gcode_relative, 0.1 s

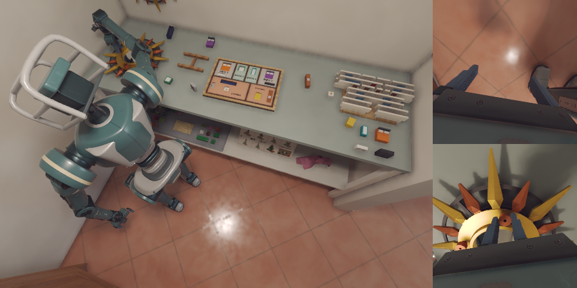R 571 -466 875, 2 0 -100, 57 -82 1, 26. L 95 375 295, -1 1 -100, 0 -100 -1, 110. Base. Camera -559 97 1796, 25 -32 -91, -85 -53 -5

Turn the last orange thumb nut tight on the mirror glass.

T1 G91 G1 X0.3 Y-0.3 Z-0.1 A0.0 B-0.4 C-5.1 S35.9
